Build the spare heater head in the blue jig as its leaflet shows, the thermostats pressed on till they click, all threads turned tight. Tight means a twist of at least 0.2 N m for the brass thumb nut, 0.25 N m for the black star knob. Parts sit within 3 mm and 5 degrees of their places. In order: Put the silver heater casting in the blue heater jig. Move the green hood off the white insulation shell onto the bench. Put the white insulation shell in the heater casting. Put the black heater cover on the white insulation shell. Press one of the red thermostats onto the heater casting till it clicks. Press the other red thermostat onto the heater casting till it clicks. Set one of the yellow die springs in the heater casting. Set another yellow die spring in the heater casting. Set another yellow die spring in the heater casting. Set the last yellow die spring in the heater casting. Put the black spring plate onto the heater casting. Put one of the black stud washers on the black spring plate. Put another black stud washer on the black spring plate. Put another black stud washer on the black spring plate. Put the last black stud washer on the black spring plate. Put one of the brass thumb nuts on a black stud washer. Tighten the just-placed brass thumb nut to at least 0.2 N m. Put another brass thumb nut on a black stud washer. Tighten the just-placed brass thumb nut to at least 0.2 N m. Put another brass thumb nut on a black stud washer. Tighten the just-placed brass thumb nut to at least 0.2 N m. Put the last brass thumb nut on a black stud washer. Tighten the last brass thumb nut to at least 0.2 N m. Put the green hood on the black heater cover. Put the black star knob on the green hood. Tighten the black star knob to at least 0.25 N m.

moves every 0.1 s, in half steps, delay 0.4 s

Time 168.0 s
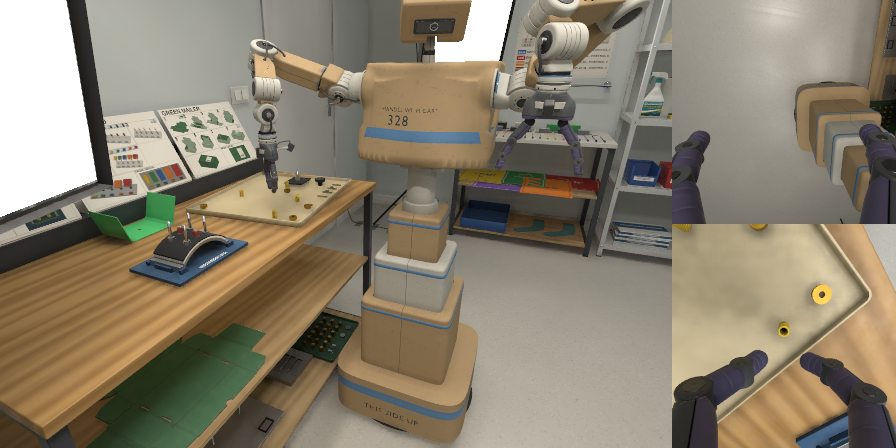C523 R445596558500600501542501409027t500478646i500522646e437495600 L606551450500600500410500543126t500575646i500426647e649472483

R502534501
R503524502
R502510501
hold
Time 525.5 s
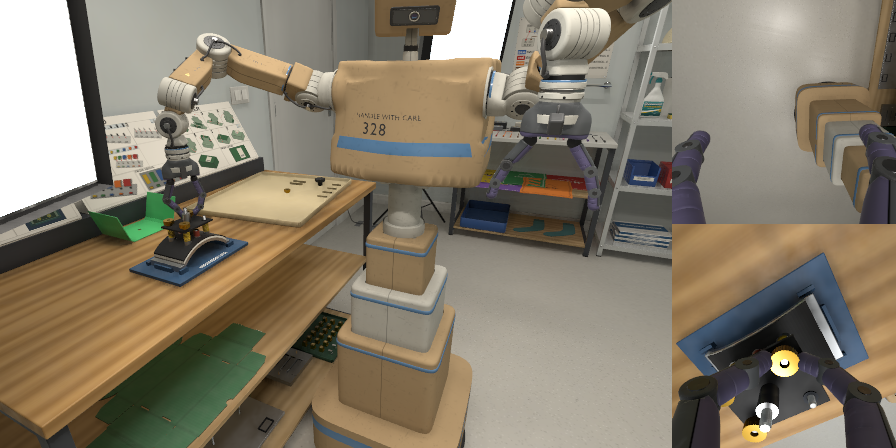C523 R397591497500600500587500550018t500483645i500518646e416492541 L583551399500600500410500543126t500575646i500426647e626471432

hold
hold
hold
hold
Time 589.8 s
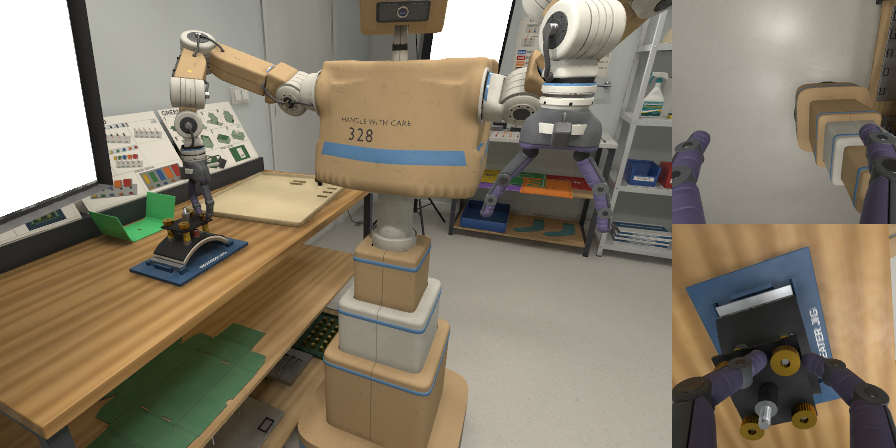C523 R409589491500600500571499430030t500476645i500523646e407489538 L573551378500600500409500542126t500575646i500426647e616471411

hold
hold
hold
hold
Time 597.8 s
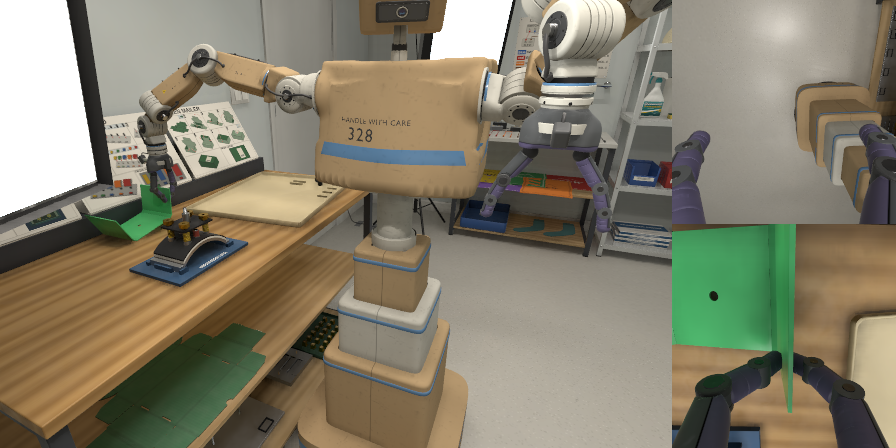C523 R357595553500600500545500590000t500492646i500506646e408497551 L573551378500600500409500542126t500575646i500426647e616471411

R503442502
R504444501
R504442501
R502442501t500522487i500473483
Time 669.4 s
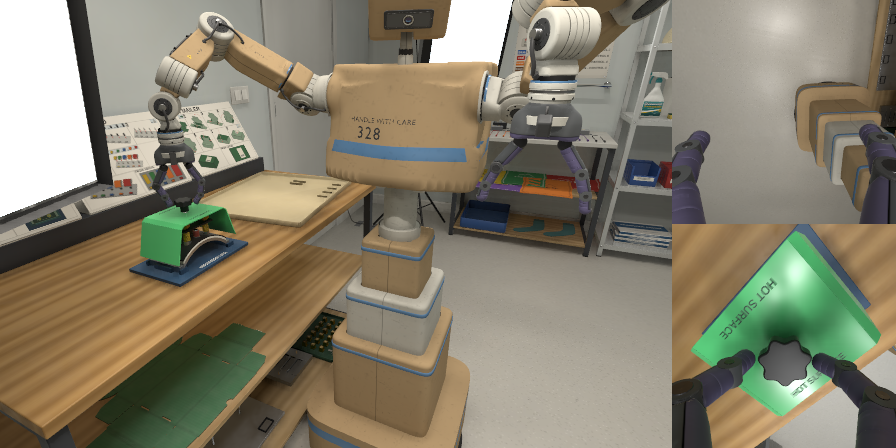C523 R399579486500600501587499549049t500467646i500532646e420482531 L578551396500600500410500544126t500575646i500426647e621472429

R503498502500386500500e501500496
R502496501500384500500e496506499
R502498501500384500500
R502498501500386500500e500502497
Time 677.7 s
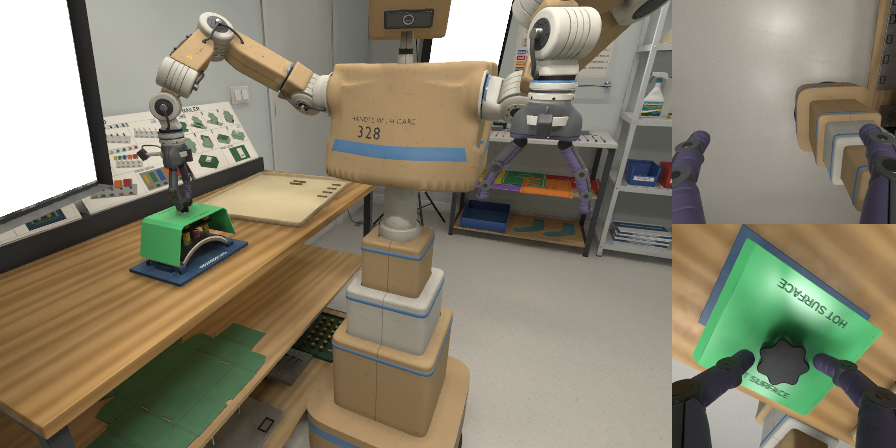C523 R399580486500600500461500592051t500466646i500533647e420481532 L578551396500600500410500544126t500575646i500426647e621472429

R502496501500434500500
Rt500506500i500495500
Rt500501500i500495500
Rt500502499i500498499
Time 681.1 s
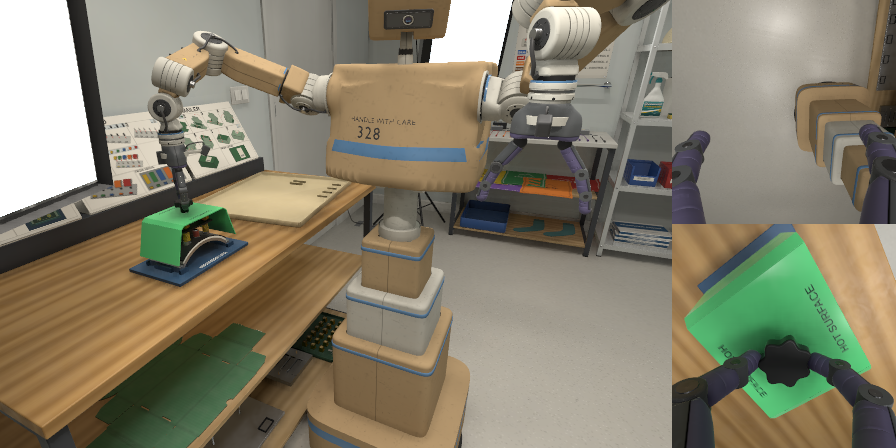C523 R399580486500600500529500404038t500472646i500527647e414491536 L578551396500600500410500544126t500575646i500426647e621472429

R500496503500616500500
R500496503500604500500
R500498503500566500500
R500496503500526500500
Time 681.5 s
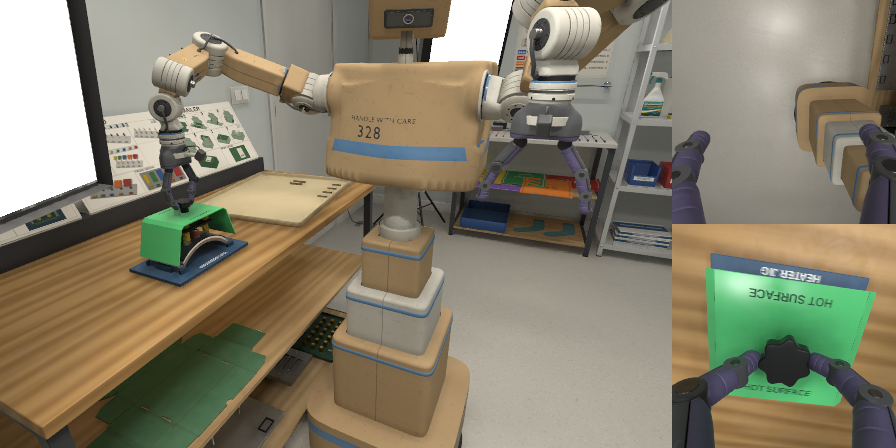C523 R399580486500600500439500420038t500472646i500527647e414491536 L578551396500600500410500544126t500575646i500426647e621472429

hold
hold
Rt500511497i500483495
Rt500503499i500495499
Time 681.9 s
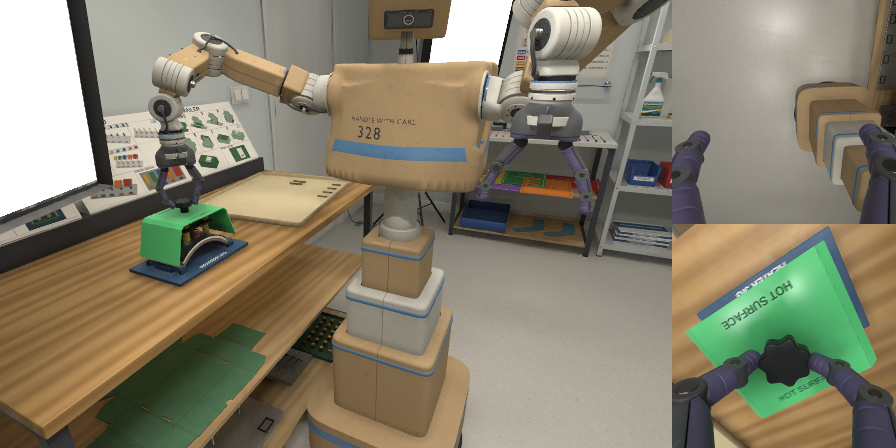C523 R399580486500600500413500450038t500472646i500527647e414492536 L578551396500600500410500544126t500575646i500426647e621472429

Rt500499500i500501500
Rt500497500i500504500
Rt500495500i500506500
hold
Ri500503500
Ri500501500
Rt500501500
Rt500501500
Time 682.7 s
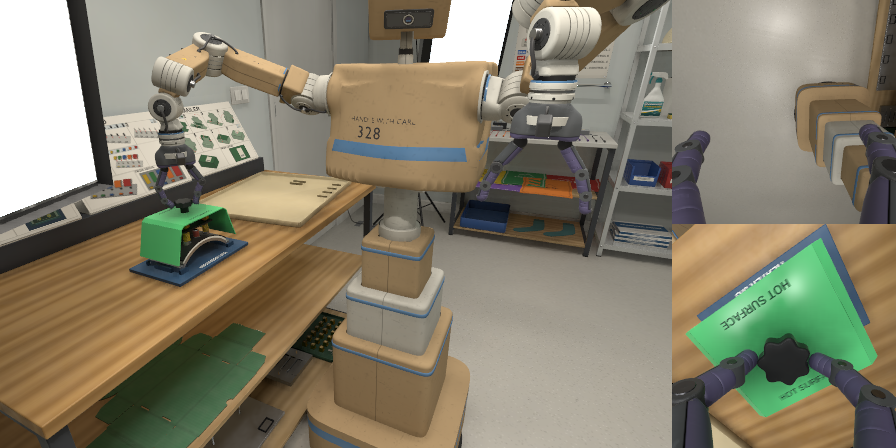C523 R399580486500600500413500450048t500467646i500532647e414492536 L578551396500600500410500544126t500575646i500426647e621472429

R502498501500488500500
R502498501500450500500
R503496502500408500500
R504496501499386502500
R503496502499384502500
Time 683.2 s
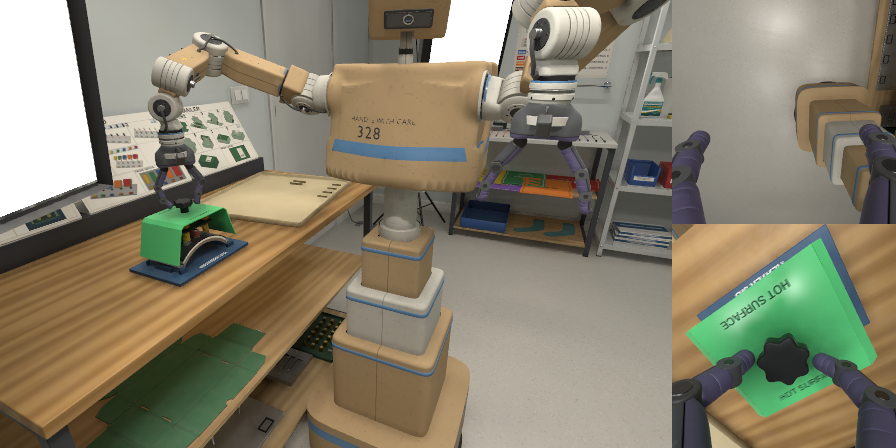C523 R399580486500600500415500448050t500466646i500533647e414491536 L578551396500600500410500544126t500575646i500426647e621472429

R502496501499384502500
R502498501500384500500
R502498501500384500500
R502496501502384501500
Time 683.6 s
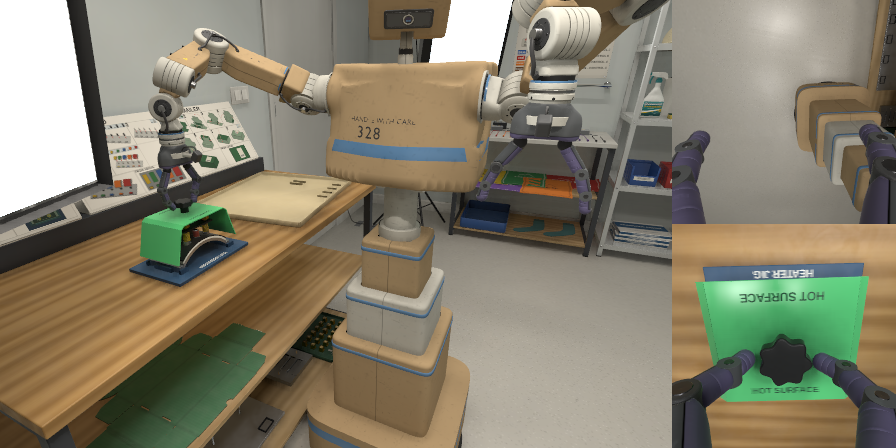C523 R399580486500600500470500405050t500466646i500533647e415489535 L578551396500600500410500544126t500575646i500426647e621472429

R503496502499386502500e507490490
R503496502499384502500
R503498502500384500500
R502496501500384500500
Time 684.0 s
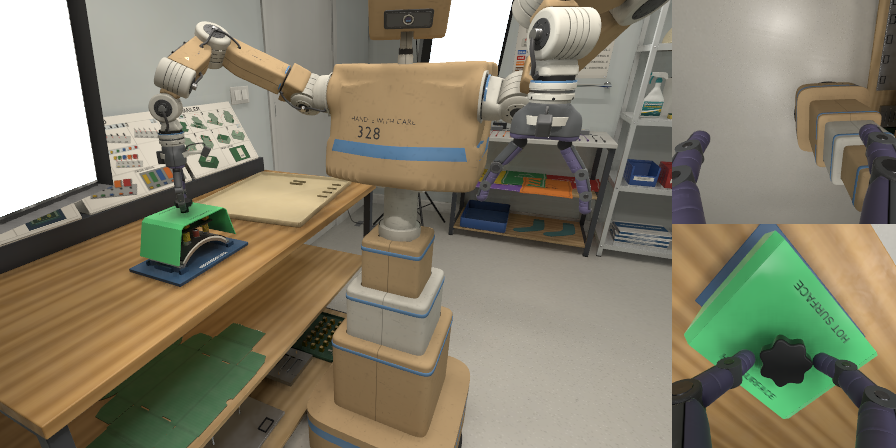C523 R399580486500600500559500419050t500466646i500533647e417485534 L578551396500600500410500544126t500575646i500426647e621472429

R502496501500386500500e508490489
R503496502499386502500e503498492
R503498502499386502500e500500493
R502498501499382502500e500500493
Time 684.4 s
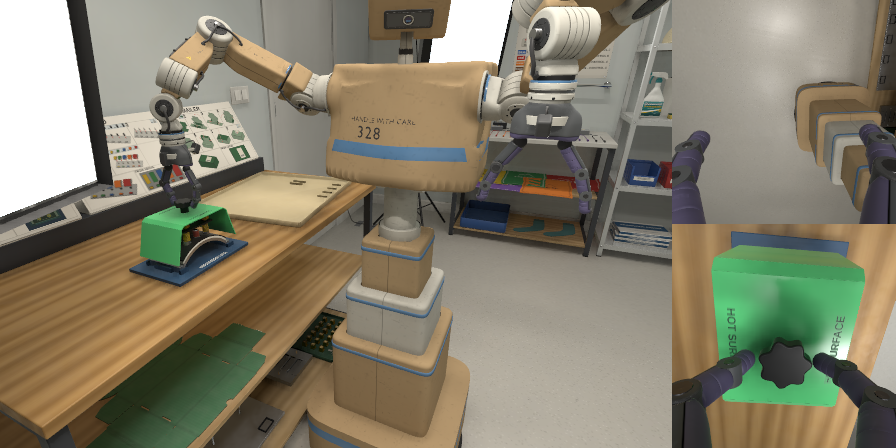C523 R399580486501600499600499490050t500466646i500533647e419482532 L578551396500600500410500544126t500575646i500426647e621472429

R502496501500386500500e499504492
R502496501502386501500
R502496501500382500500e500502493
R503496502499382502500
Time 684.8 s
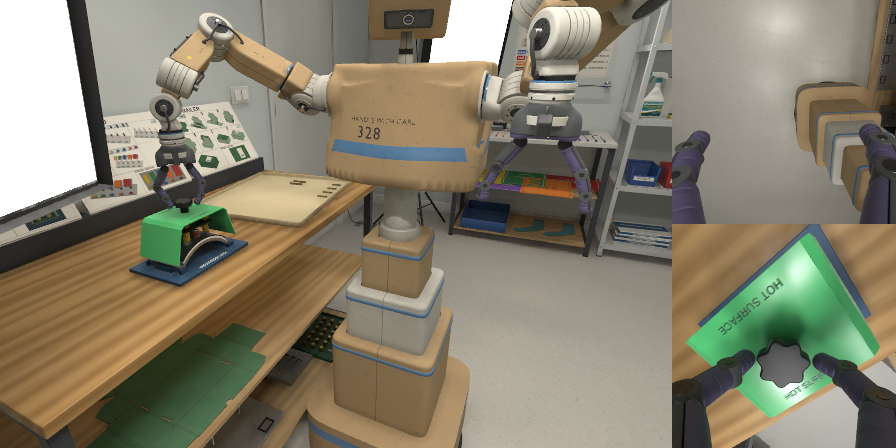C523 R399580486501600499575500566050t500466646i500533647e419481532 L578551396500600500410500544126t500575646i500426647e621472429

R502498504500384500500e497506498
R502498501500384500500e498506496
R502498501500384500500e498506496
R502496501499384502500e502500494
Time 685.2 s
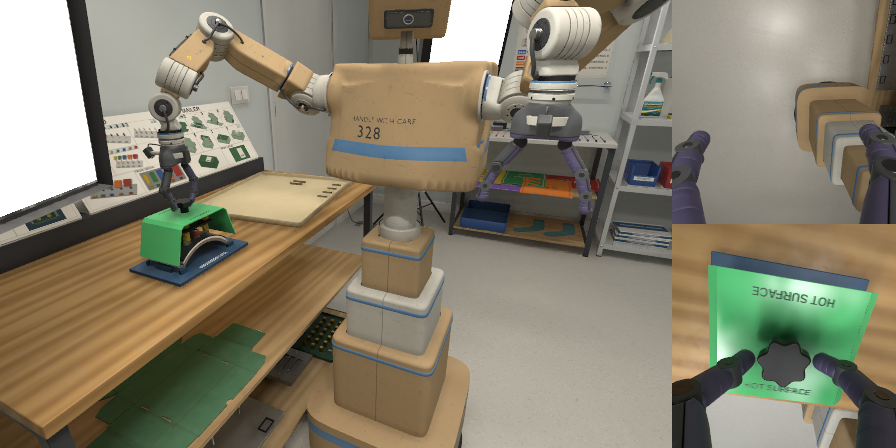C523 R399580486501600500512500599050t500466646i500533647e420481532 L578551396500600500410500544126t500575646i500426647e621472429

R502496501500382500500e502500494
R502496501500396500500t500505500i500495500
R503496502500436500500
R503496502500476500500t500505500i500495500
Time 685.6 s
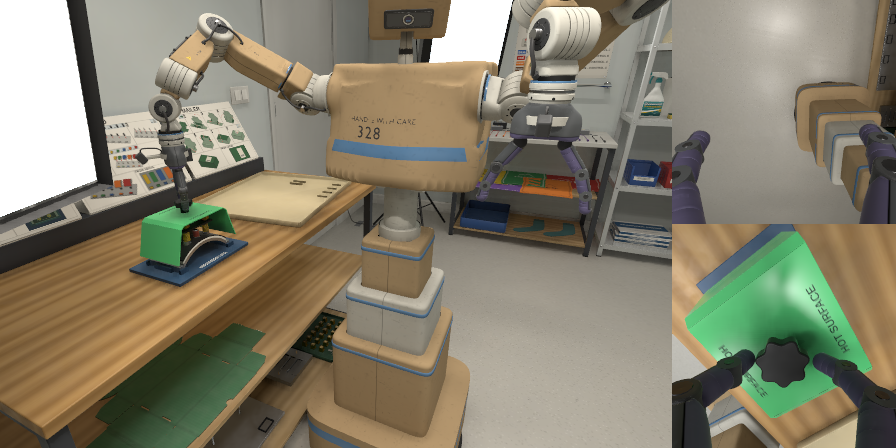C523 R399580486500600500434500576050t500466646i500533647e419482532 L578551396500600500410500544126t500575646i500426647e621472429

Rt500500499i500495500
R500498503t500503499i500497499
Rt500509498i500489497
Rt500516496i500482494
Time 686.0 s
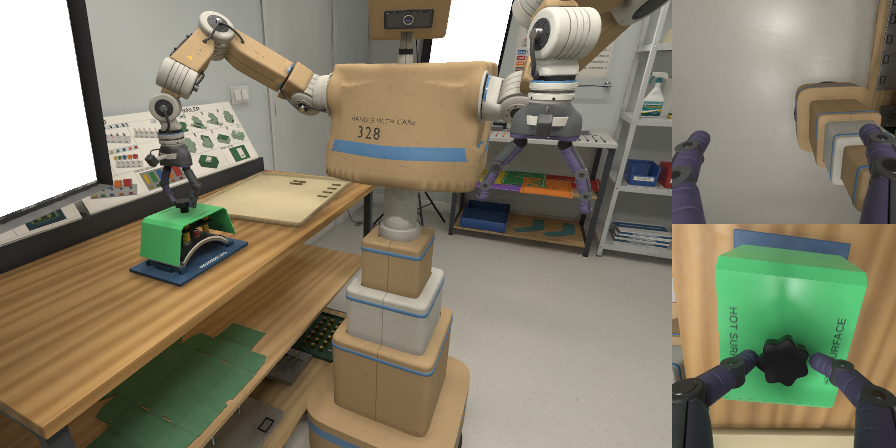C523 R399580486500600501406500535042t500470647i500529647e420481531 L578551396500600500410500544126t500575646i500426647e621472429

Rt500518495i500479493
Rt500518495i500478493
hold
R500496503500510500500t500517495
R500496503500550500500
R500498503500592500500
R500498503499612502500
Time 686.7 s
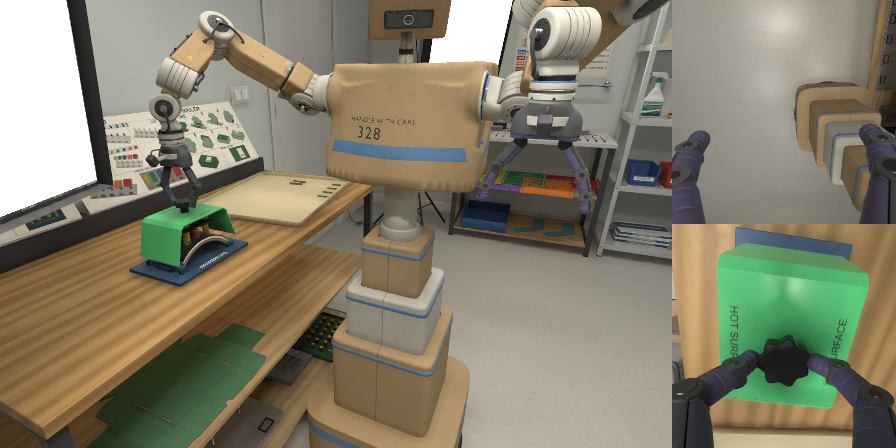C523 R399580486500600501406500535039t500471646i500527646e420481531 L578551396500600500410500544126t500575646i500426647e621472429

R500496503499616502500
R500496503500616500500e486522505
R500498503500618500500
R500498503500616500500
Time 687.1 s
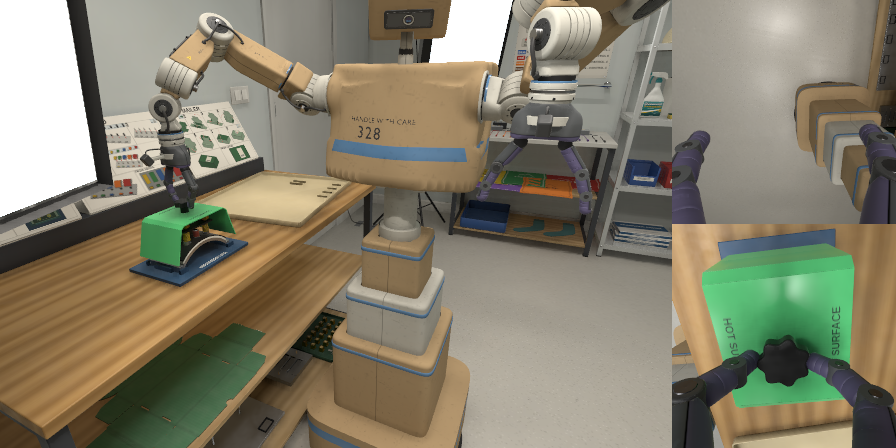C523 R399580486501600500438500578038t500471646i500526646e419483532 L578551396500600500410500544126t500575646i500426647e621472429

R502496504500614500500
R500498503500616500500
R500498503500614500500
R502496504500616500500
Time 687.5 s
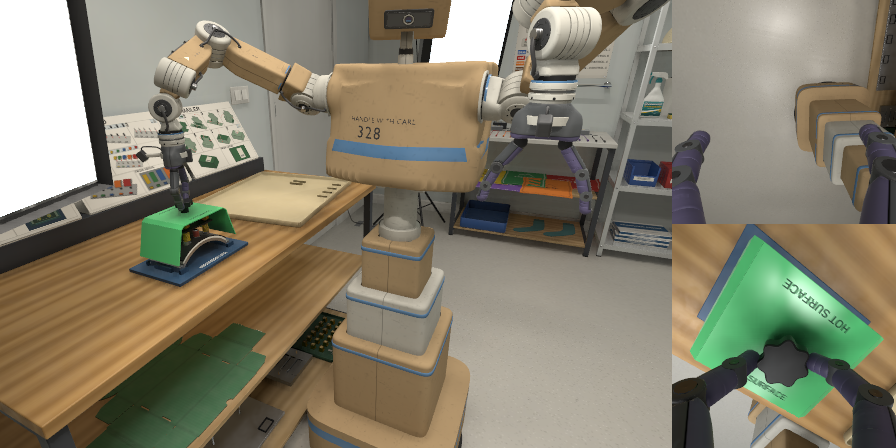C523 R399580486500600500516500599038t500471646i500526646e416487535 L578551396500600500410500544126t500575646i500426647e621472429

R502498504500616500500
R502498504500616500500
R502496504501616498500
R502496504501618498500
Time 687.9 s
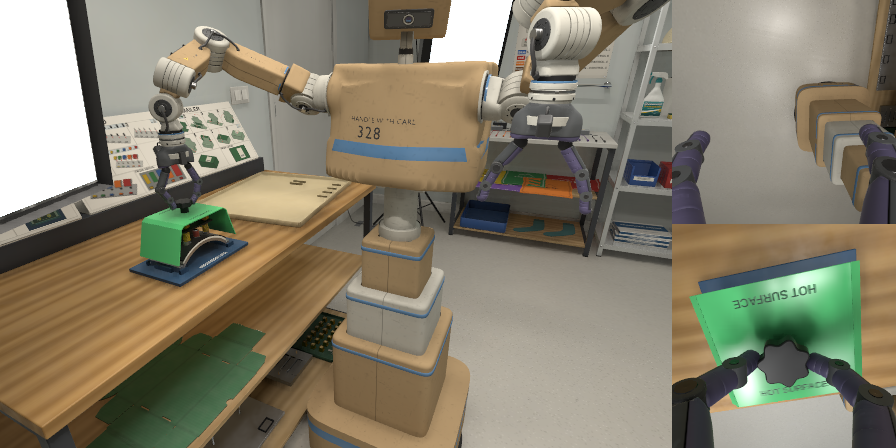C523 R399580486500600499577500564038t500471646i500526646e415489536 L578551396500600500410500544126t500575646i500426647e621472429

R502498504500616500500e502498491
R502498504500616500500
R502496504500616500500e504494491
R503498502500618500500
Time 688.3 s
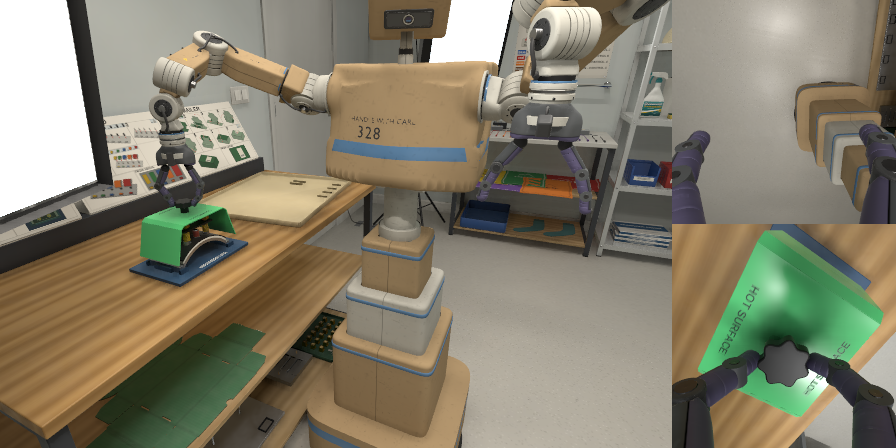C523 R399580486500600500599500485038t500472646i500527646e414492536 L578551396500600500410500544126t500575646i500426647e621472429

R503498502500614500500e503496490
R502496501500614500500
R502496501500618500500
R502498501500616500500e502500491
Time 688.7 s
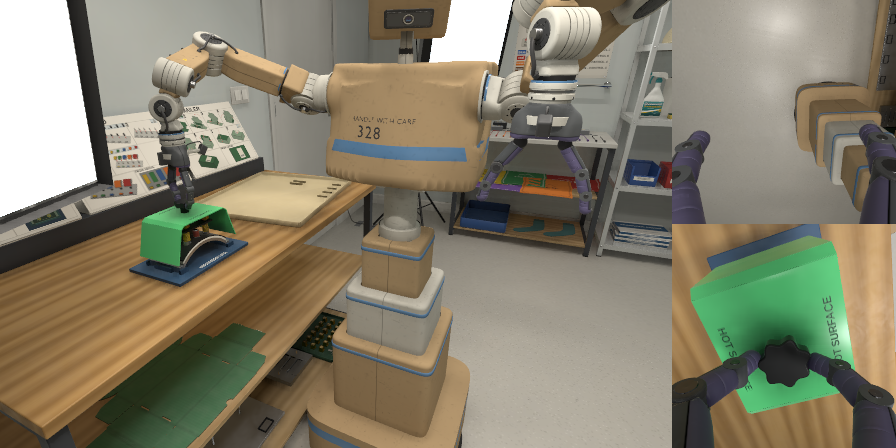C523 R399580486500600500546500411038t500472646i500527646e414491536 L578551396500600500410500544126t500575646i500426647e621472429

R502498501500616500500
R502496501500616500500
R500496503500606500500
R500498503500568500500
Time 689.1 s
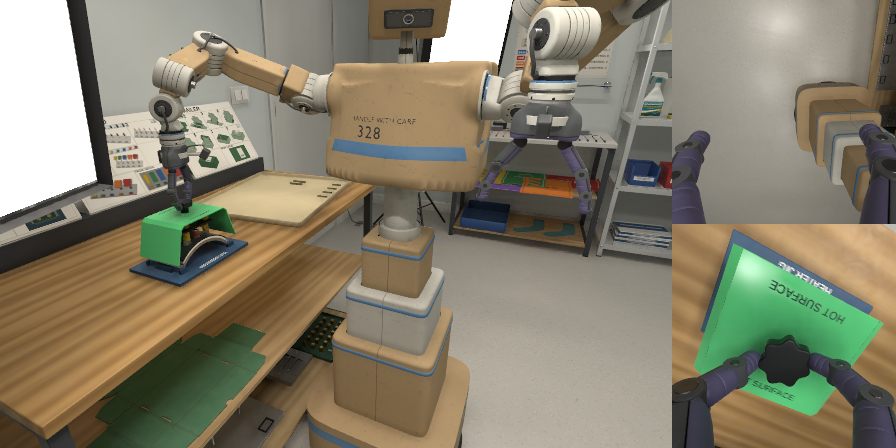C523 R399580486500600500477500403038t500472646i500527646e414491535 L578551396500600500410500544126t500575646i500426647e621472429

hold
hold
Rt500515496i500478493
Rt500507498i500489497
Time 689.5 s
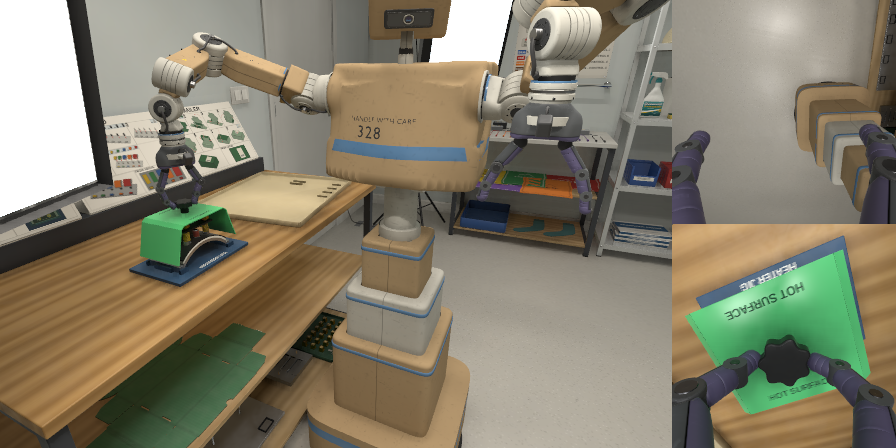C523 R399580486500600500415500447038t500472646i500527646e413492535 L578551396500600500410500544126t500575646i500426647e621472429

Rt500499500i500500501
Rt500498500i500502500
Rt500496500i500505500
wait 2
Ri500502500
hold
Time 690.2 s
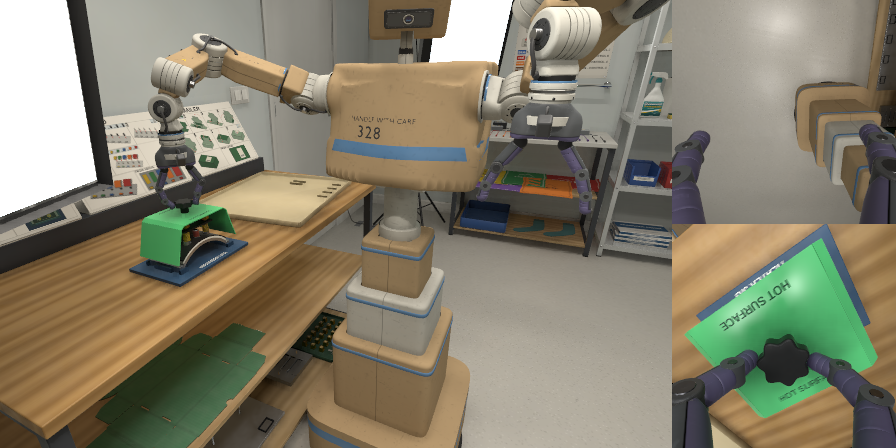C523 R399580486500600500413500450045t500468646i500530646e413492535 L578551396500600500410500544126t500575646i500426647e621472429

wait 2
R502496501500472500500
R502496501500428500500
R503496502500396500500
R503496502500384500500
R502496501500382500500
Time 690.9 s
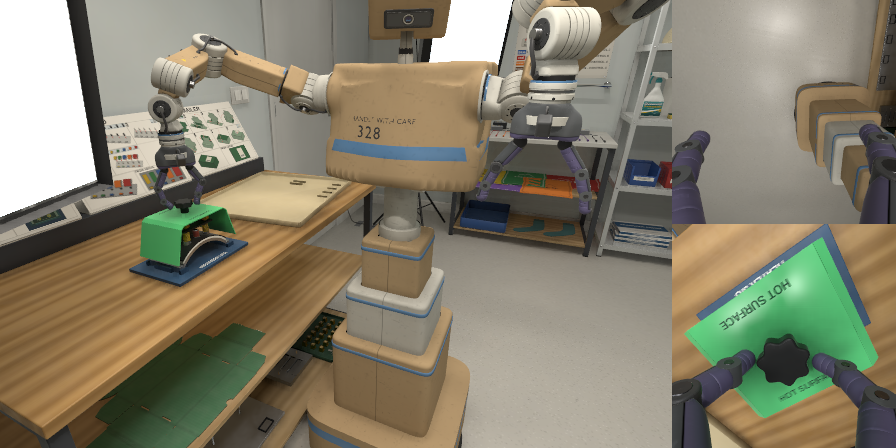C523 R399580486500600501417500444049t500467646i500533646e413492535 L578551396500600500410500544126t500575646i500426647e621472429

R502498501500384500500
R502498501500384500500
R503496502498384499500
R503496502498384499500
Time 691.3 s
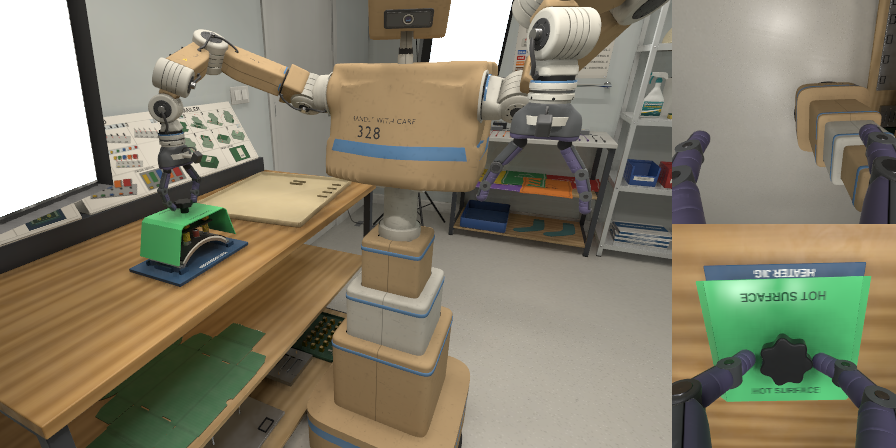C523 R399580486500600501480501402049t500467646i500533646e415489535 L578551396500600500410500544126t500575646i500426647e621472429

R503496502500384500500
R502496501500384500500e508490489
R502496501499384502500
R502498501499384502500
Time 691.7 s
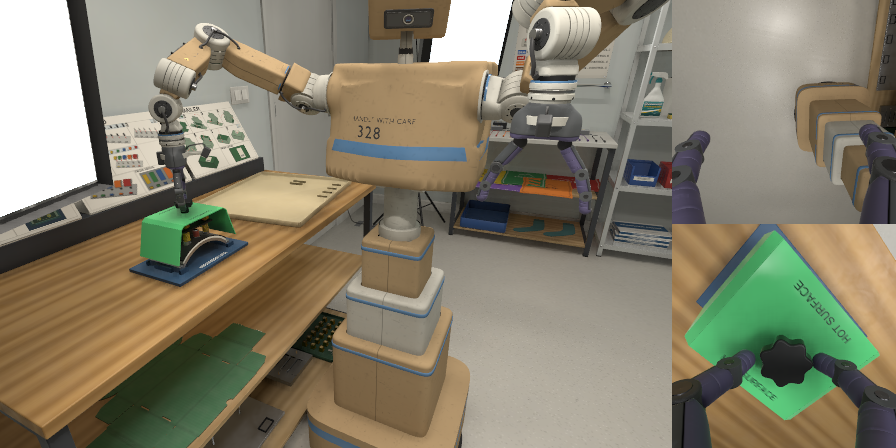C523 R399580486500600500550500413049t500467646i500533646e417486534 L578551396500600500410500544126t500575646i500426647e621472429

R502496501500386500500
R503496502500384500500e506494489
R502496501500386500500e500500493
R503498502500384500500e499504494
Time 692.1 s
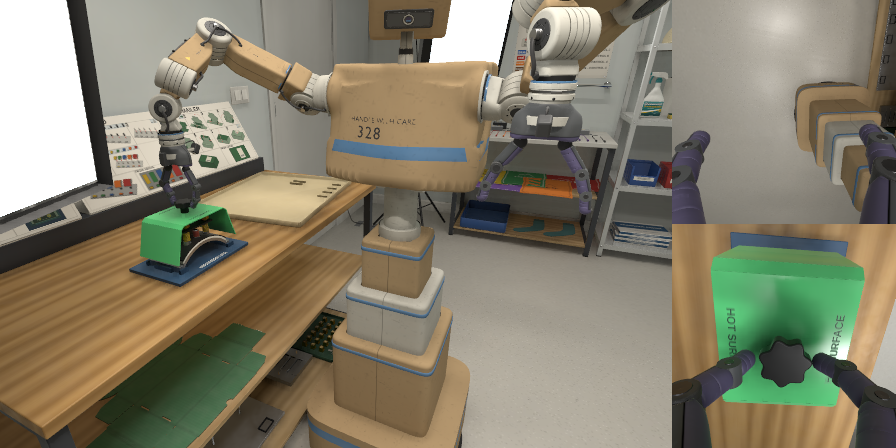C523 R399580486500600500599500489049t500467646i500533646e419483533 L578551396500600500410500544126t500575646i500426647e621472429

R502498501500382500500e499504494
R502498501499384502500
R502496501499384502500e501500496
R503496502500382500500e501502496
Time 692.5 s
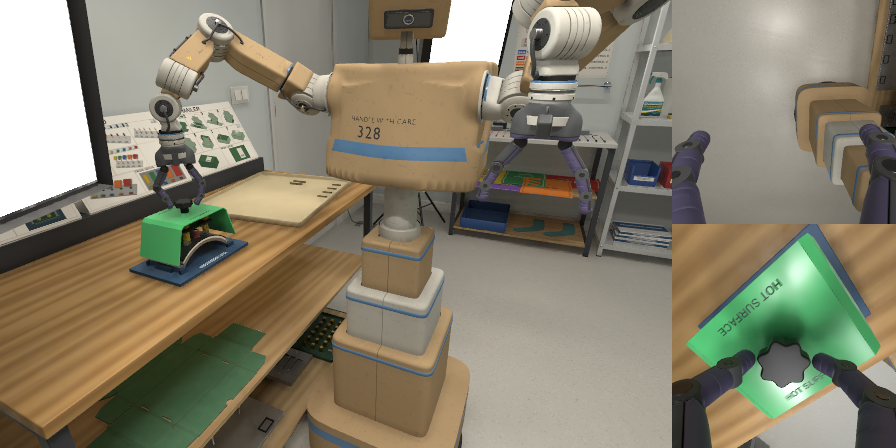C523 R399580486501600500582499558049t500467646i500533646e419482532 L578551396500600500410500544126t500575646i500426647e621472429

R502498504500384500500e498506496
R502496501500382500500
R502496501500386500500e499502494
R502496501500384500500
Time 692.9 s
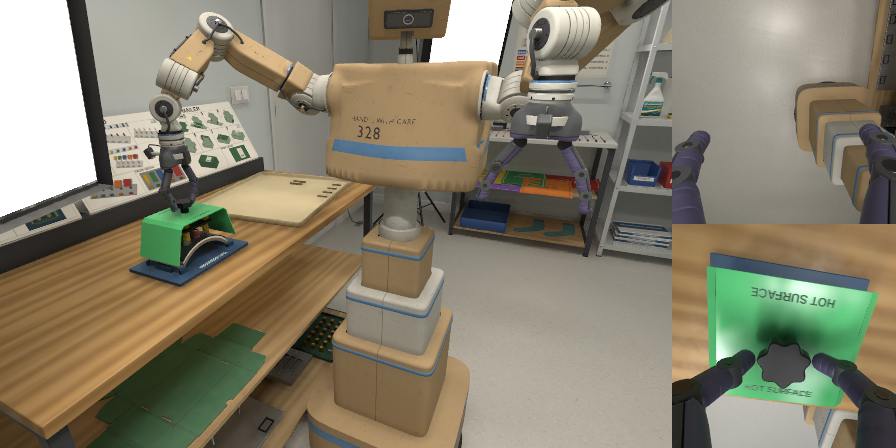C523 R399580486500600500502500600049t500467646i500533646e419482532 L578551396500600500410500544126t500575646i500426647e621472429

R503498502500384500500e497504498
R502496501500414500500
R502498501500458500500
hold
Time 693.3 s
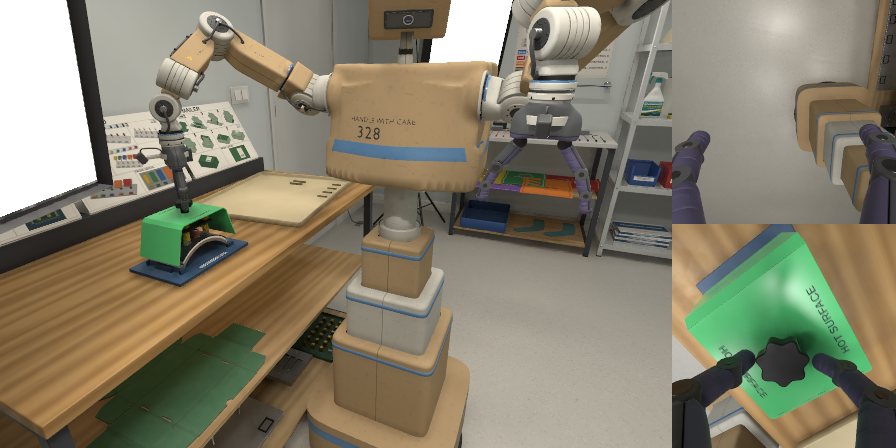C523 R399580486500600500435500576049t500467646i500533646e420481531 L578551396500600500410500544126t500575646i500426647e621472429

hold
Rt500501500i500499500
Rt500505500i500495500
hold
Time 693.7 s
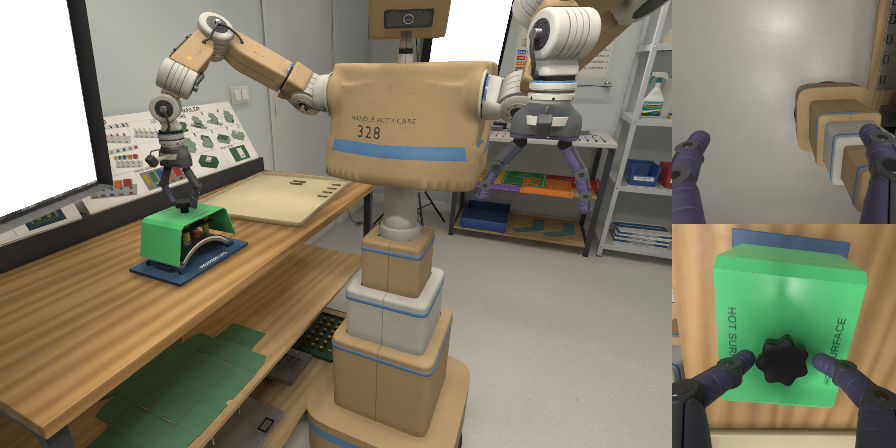C523 R399580486500600501406500535049t500467646i500533646e420481531 L578551396500600500410500544126t500575646i500426647e621472429

Rt500505500i500495500
Rt500499500i500495500
Rt500501500i500499500
Rt500516495i500479493
Rt500530488i500462482
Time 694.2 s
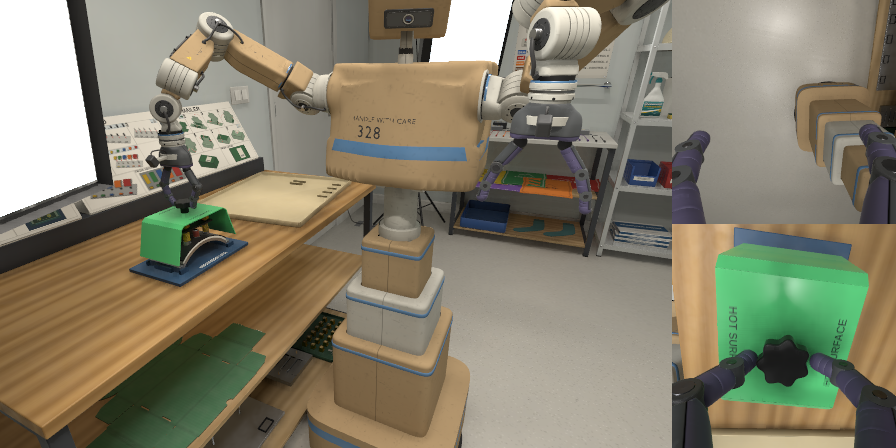C523 R399580486500600501407500536042t500470646i500528647e420481531 L578551396500600500410500544126t500575646i500426647e621472429

Rt500538482i500452472
R502496504t500536483i500453473
Ri500452473
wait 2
R502496504500540500500
R502496504500580500500
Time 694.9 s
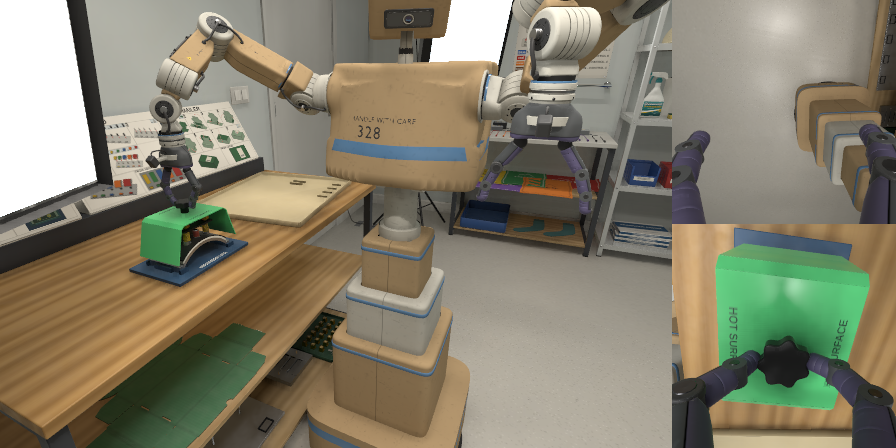C523 R399581486500600501407500536037t500472645i500526646e420481531 L578551396500600500410500544126t500575646i500426647e621472429

R502494504500598500500
R502496504500602500500e488522506
R502496504500602500500
R502494504500602500500
R502494504500600500500
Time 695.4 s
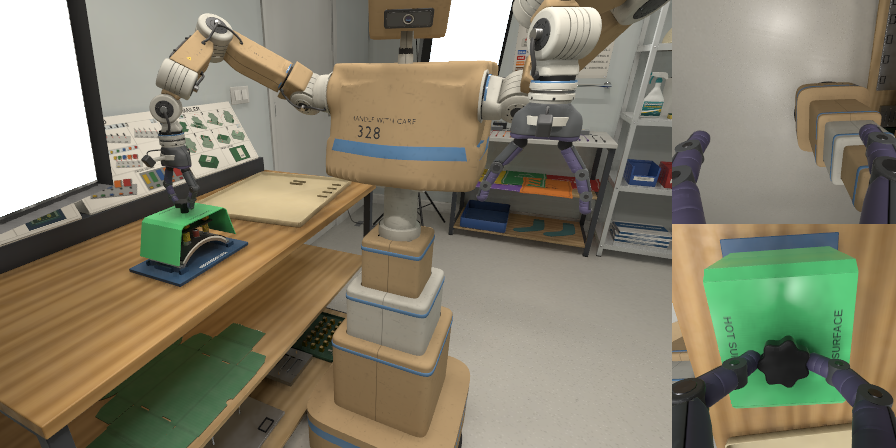C523 R399581486500600500425500566037t500472645i500526646e418483532 L578551396500600500410500544126t500575646i500426647e621472429

R502494504500602500500
R502494504500600500500
R502494504500600500500
R502494504500602500500
